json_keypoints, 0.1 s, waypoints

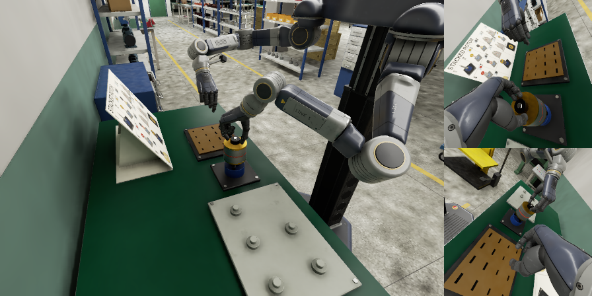R 479 -229 155, 0 0 -100, 0 100 0, 14, tips 15 27 124, 15 67 125, 6 43 74, -10 40 66, -21 39 59. L 479 20 149, 0 0 -100, -53 85 0, 37, tips 16 -21 124, 24 -73 125, 6 -73 125, -9 -40 65, -21 -39 59. Base. Camera 745 612 564, -28 -77 -58, -94 35 -1
{"right": {"points": [479.1, -229.5, 275.1, 478.8, -245.9, 155.1, 478.8, -212.4, 155.2], "thumb": [14.7, 26.7, 124.3], "index": [15.0, 67.0, 125.4], "middle": [6.2, 43.5, 74.3], "ring": [-10.0, 39.9, 66.1], "little": [-21.4, 39.4, 59.1]}, "left": {"points": [479.1, 19.6, 269.4, 463.5, 44.1, 149.5, 493.7, -4.6, 149.4], "thumb": [15.6, -20.5, 124.1], "index": [23.9, -72.9, 125.2], "middle": [5.8, -72.7, 125.0], "ring": [-9.5, -40.5, 65.3], "little": [-21.3, -38.8, 59.1]}, "base": [0.0, 0.0, 0.000]}

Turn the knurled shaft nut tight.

{"right": {"points": [479.1, -230.0, 274.9, 478.8, -246.4, 154.8, 478.8, -213.0, 154.9], "thumb": [14.6, 26.9, 124.3], "index": [14.8, 66.9, 125.4], "middle": [5.9, 44.0, 73.6], "little": [-21.4, 39.7, 59.2]}, "left": {"points": [479.6, 18.9, 268.7, 451.7, 23.3, 148.8, 506.7, 14.1, 148.6], "thumb": [15.0, -21.9, 124.1], "index": [23.9, -71.4, 125.2], "middle": [6.0, -72.0, 124.9], "ring": [-9.5, -40.5, 65.5], "little": [-21.0, -38.9, 58.1]}, "base": [-0.3, 0.1, 0.000]}
